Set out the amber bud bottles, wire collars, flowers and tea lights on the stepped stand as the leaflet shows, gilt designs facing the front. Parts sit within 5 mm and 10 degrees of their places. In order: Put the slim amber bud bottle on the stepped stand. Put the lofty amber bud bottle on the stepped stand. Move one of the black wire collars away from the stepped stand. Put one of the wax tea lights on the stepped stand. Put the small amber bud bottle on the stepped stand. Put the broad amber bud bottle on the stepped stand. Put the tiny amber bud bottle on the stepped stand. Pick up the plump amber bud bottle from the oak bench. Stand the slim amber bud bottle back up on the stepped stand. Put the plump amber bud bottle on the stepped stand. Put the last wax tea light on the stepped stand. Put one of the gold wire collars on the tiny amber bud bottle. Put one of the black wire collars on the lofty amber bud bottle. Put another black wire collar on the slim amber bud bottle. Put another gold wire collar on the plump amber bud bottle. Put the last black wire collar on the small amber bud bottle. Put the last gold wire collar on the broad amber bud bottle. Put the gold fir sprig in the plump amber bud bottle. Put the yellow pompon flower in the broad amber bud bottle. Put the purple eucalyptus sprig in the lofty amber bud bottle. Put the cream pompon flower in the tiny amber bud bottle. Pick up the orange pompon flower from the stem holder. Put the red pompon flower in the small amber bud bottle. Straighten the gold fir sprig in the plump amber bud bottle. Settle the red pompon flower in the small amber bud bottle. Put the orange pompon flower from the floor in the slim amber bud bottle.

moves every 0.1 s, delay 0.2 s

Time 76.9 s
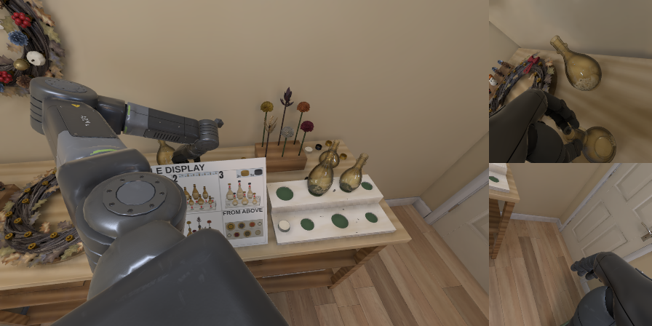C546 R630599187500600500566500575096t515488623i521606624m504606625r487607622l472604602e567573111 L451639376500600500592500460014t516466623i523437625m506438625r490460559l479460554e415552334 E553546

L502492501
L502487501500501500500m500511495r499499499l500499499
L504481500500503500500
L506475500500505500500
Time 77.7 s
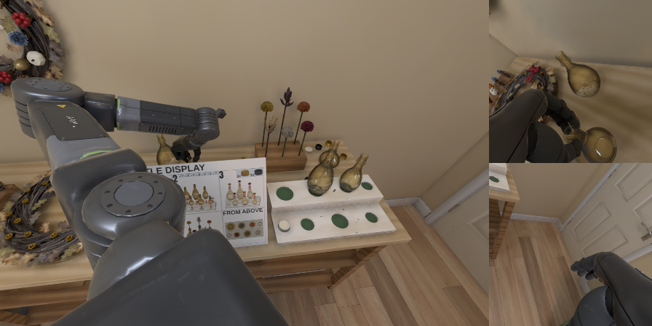C546 R630599187500600500566500575096t515488623i521606624m504606625r487607622l472604602e567573111 L454627376500600500588500452014t516466623i523438625m506438625r490458556l478458551e412550331 E553546

L532475504500517500500t502474488i498514495m500514493
L536481504500518500500
L539485504500519500500t502476490i498512495m501513494
L541489504500520500500t502477490
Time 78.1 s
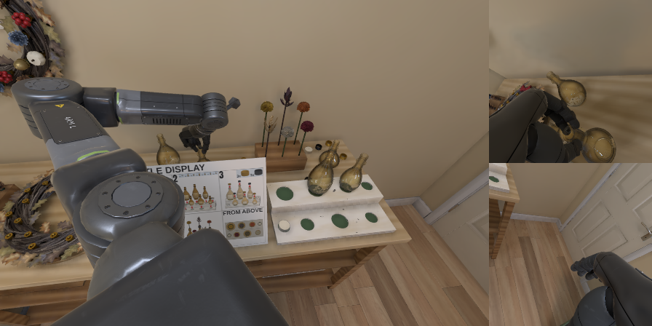C546 R630600187500600500566500575096t515488623i521606624m504606625r487607622l472604602e567573111 L465616378500600500575500434013t515466623i523438625m505438625r490457556l478458551e413550332 E553546

L543490503500521500500t502477491
L543491502500521500500t502478491i498512496m499512494
L543492501500521500500
L541492500500520500500t502476490m499513494
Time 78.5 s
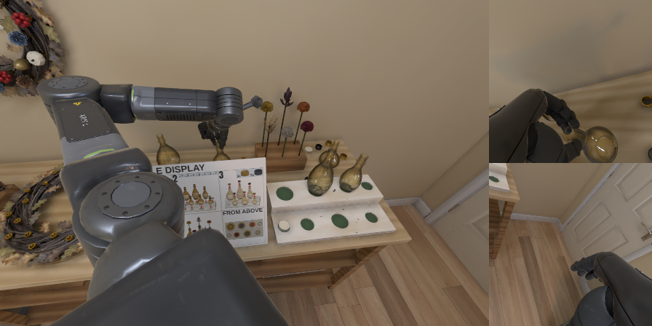C546 R630600187500600500566500575096t515488623i521606624m504606625r487607622l472604602e567573111 L482611379499600500554501416014t515466623i523438624m507438625r490457556l478458551e419552337 E553546

L541492498500520499500
L539492496500520499500t502475489i498513495
L539492493500520499500
L539491490500521500500
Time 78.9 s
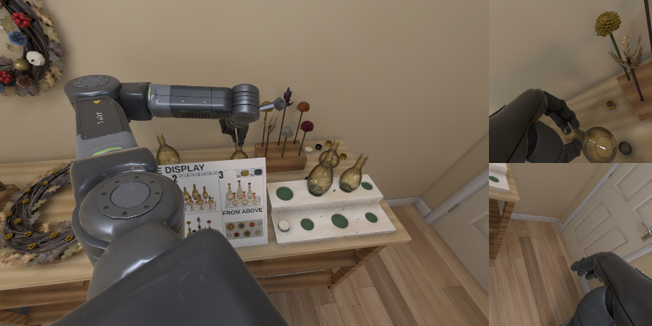C546 R629600187500600500566500575096t515488623i521606624m504606625r487607622l472604602e567573111 L498608378500600500528500404013t515466623i523438625m505438625r490457556l478458551e426554343 E553546

L538492487500520500500
Re500501500 L537492485500520500500t502474489m500514493e517499509
L536492482500520499500e517497508
L536491479500521499500
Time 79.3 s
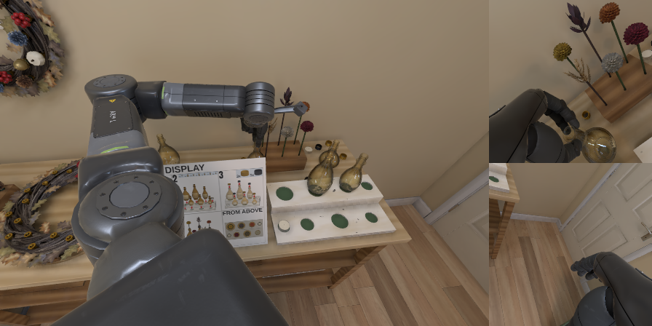C546 R629600187500600500566500575096t515488623i521606624m504606625r487607622l472604602e567573111 L514605374500600500499500400013t515466623i523438624m505438625r490457556l478458551e433555347 E553546

L534492475500521500500
L534491472500521500500
L533493470500520500500
L532494469500520500500
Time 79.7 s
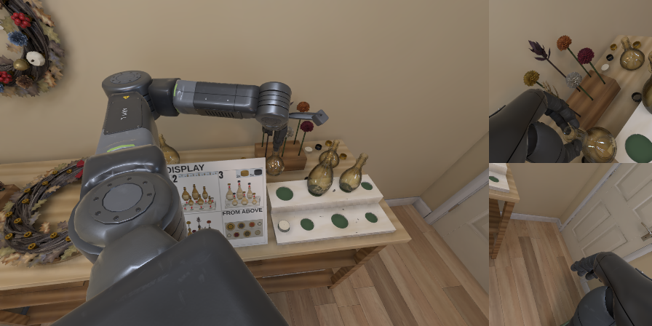C546 R629600187500600500566500575096t515488623i521606624m504606625r487607622l472604602e567573111 L528602365500600501470501405013t515466623i523438624m506438625r490457556l478458551e440555350 E553546

L530497469500520500500
L529501468499520499500
L527508469499520499500e521501504
L525514471500520500500t502475489
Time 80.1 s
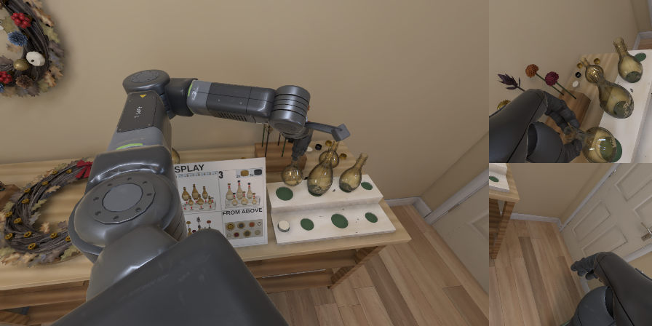C546 R629600187500600500566500575096t515488623i521606624m504606625r487607622l472604602e567573111 L540600352500600501444501417013t515466623i523438624m506438625r490457556l478458551e449556353 E553546

L523521474500520500500
L519529478499518500500
L515535482499516499500
L511539486500515499500
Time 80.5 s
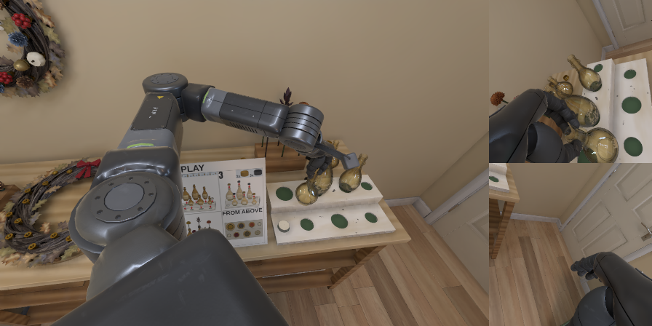C546 R629600187500600500566500575096t515488623i521606624m504606625r487607622l472604602e566573111 L550608340500600501423500436013t514466623i524438625m506438624r490457556l478458551e458558355 E553546

L508538490500513499500
L506535494500510500500e504510500
L503529497500507500500
L501522499500505500500
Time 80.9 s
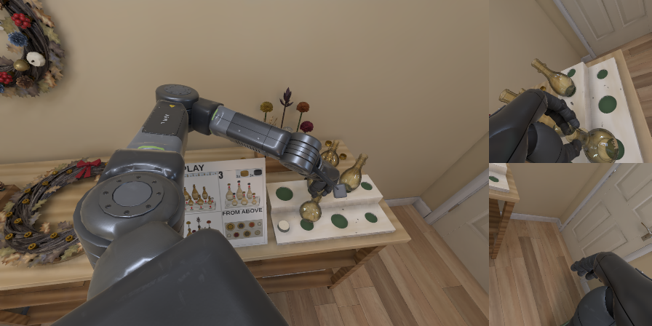C546 R629600187500600500566500575096t515488623i521606624m504606625r487607622l472604602e566573111 L555623334500600500412500452013t514466623i524438625m506438624r490457556l478458551e461564355 E553546

L500515499t504474489i498514495m500513494
L500509500500501499500
L500504500500501499500
hold
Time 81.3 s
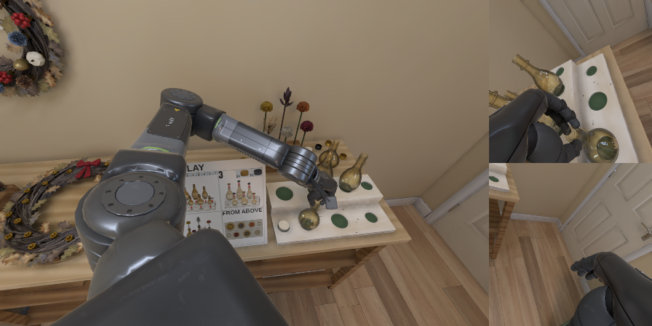C546 R629600187500600500566500575096t515488623i521606624m504606625r487607622l472604602e567573111 L556631334500600500409500458013t514466623i524438625m506438624r490457556l478458551e462567355 E553546

L500499501t504475489
hold
Lt504476490m500512494
hold
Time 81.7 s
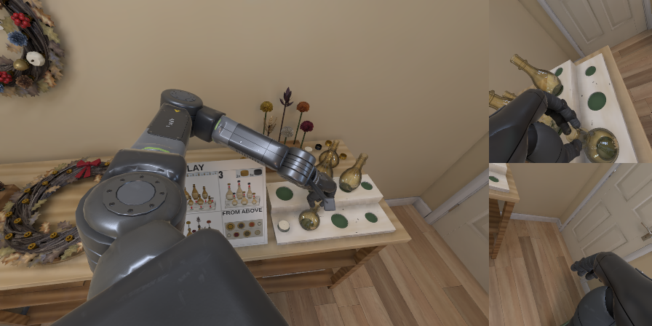C546 R629600187500600500566500575096t515488623i521606624m504606625r487607622l472604602e567573111 L556632334501600500409501459013t515466623i525438625m506438624r490457556l478458551e462567355 E553546

L500499501
hold
L501499502
L501500502
L501500502
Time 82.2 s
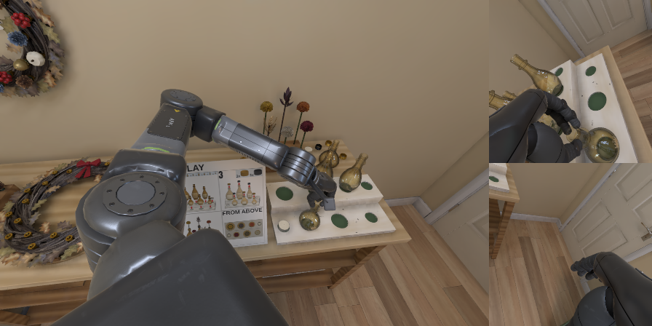C546 R629600187500600500566500575096t515488623i521606624m504606625r487607622l472604602e567573111 L556632334501600500409501459013t515466623i525438625m507438624r490457556l478458551e462567355 E553546

L501502502
L501503501
L500505501
hold
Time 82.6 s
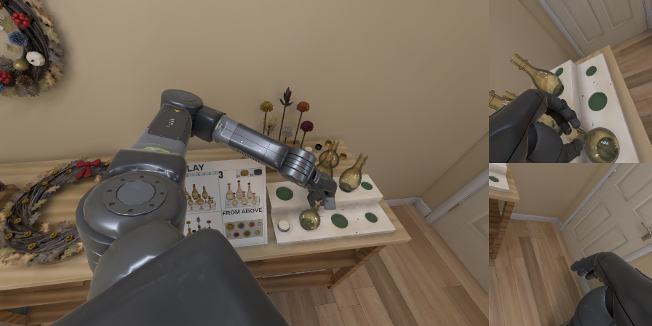C546 R629600187500600500566500575096t515488623i521606624m504606625r487607622l472604602e567573111 L556633334501600500409501459013t515466623i525438625m507438624r490457556l478458551e462567355 E553546

hold
hold
L499502500t504475490i496515495
L499499500
L499498500
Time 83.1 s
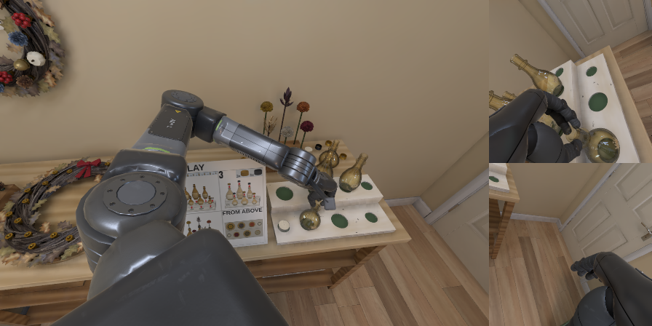C546 R629600187500600500566500575096t515488623i521606624m504606625r487607622l472604602e567573111 L557633335501600501409501459013t515466623i525438624m507438624r490457556l478458551e462568355 E553546

L499498501
hold
L499498501
L499499501t504476490i498515494m499511495
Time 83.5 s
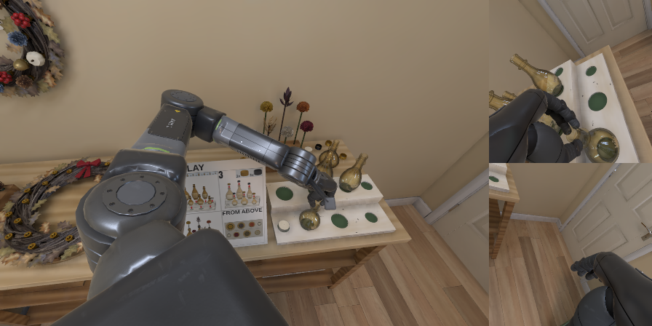C546 R629600187500600500566500575096t515488623i521606624m504606625r487607622l472604602e567573111 L556633334501600500409501459013t516466623i523437625m507438624r490457556l478458551e462568355 E553546

hold
hold
L499501501
L499503501
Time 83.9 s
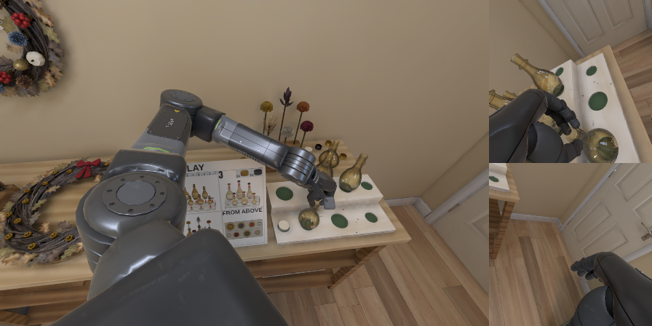C546 R629600187500600500566500575096t515488623i521606624m504606625r487607622l472604602e567573111 L556632334501600500409501459013t516466623i524438625m506439624r490457556l478458551e462567355 E553546

L500505501
hold
hold
hold
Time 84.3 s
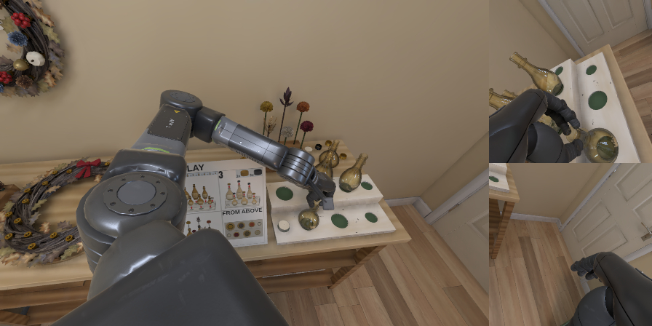C546 R629600187500600500566500575096t515488623i521606624m504606625r487607622l472604602e567573111 L556634335501600500409501459013t516466623i524438625m506439624r490457556l478458551e462568355 E553546

hold
L499502501t502481493i498511496m500508497
Lt500493498i499504499m500503499
Lt500501500i500499500m500499500
L500502501t500501500i500499500m500499500
Lt500501500i500498500m500498500
Lt500502500i500498500m500497500
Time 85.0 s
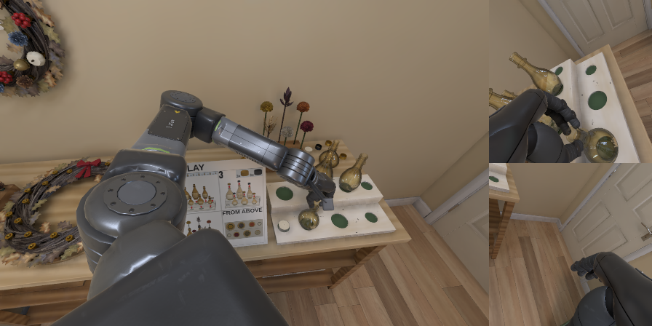C546 R629600187500600500566500575096t515488623i521606624m504606625r487607622l472604602e567573111 L556634335501600500409501459015t516468624i524437625m506439624r490457556l478458551e462568355 E553546

Lt500507500i500494500m500493500r500501501l500501501
Lt500514500i500488500m500487501r500503503l500501504
Lt499512500i500490500m500489501r500502506l500501503
Lr500501504l501502506
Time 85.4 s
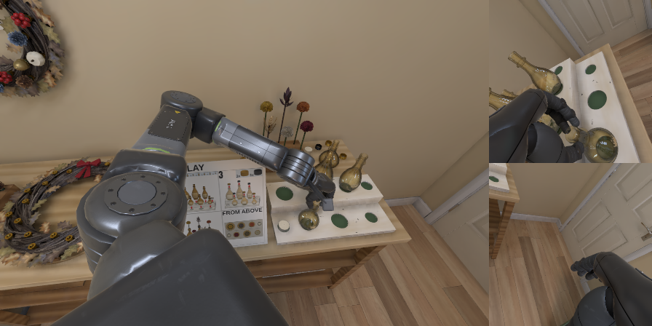C546 R629600187500600500566500575096t515488623i521606624m504606625r487607622l472604602e567573111 L556634335501600500409501459022t516471624i524434625m506435624r490458556l478459551e462568355 E553546

Li499498500r500500503l500500503
Lm501499500r500500502l500500503
Lt500500501r500500502l500500502
Lr500500502l501501502
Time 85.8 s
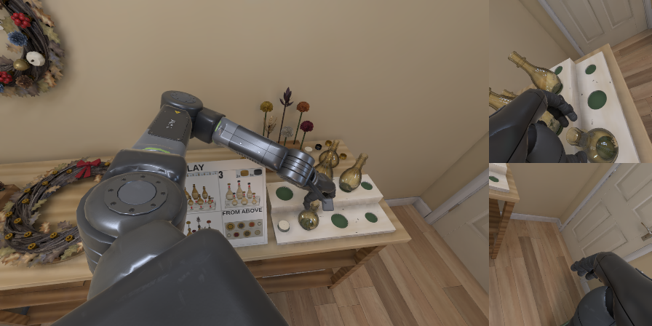C546 R629600187500600500566500575096t515488623i521606624m504606625r487607622l472604602e567573111 L556634335501600500409501459044t515483624i524424625m506424625r490460561l478461557e462568355 E553546

Lr500500502l501500501
Lr500500502l501500501
Lr500500502
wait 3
L499500501
hold
hold
